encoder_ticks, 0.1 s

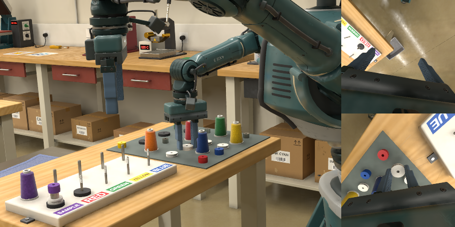R joints 102 91 -117 127 -99 78 -74, 311 -374 45, 1 0 -100, 93 36 1, 32. L joints 128 31 -111 95 -58 89 -123, 448 129 280, 0 0 -100, 0 100 0, 110. Torso joints 411. Base. Camera 339 1143 479, 1 -98 -22, -100 0 -5
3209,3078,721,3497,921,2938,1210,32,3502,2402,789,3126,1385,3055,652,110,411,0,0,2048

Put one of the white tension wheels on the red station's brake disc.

3245,3022,781,3495,992,3006,1252,0,3502,2401,789,3124,1384,3055,651,110,411,0,0,2048
